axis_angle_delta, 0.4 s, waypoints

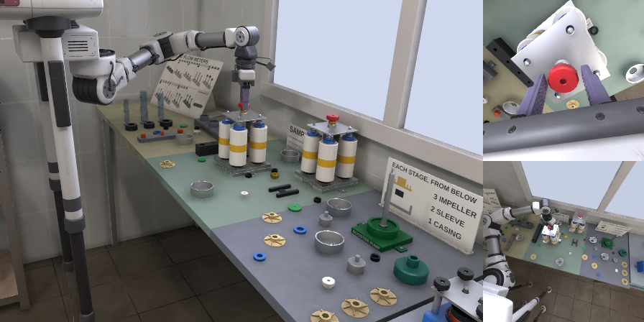R 699 -130 228, 0 0 -100, -38 -92 0, 49. Base. Camera -41 -1379 588, 47 80 -36, 87 -50 4

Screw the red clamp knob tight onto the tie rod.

position: 0.0 0.0 0.0; rotation: -0.01 0.01 1.00 50.3
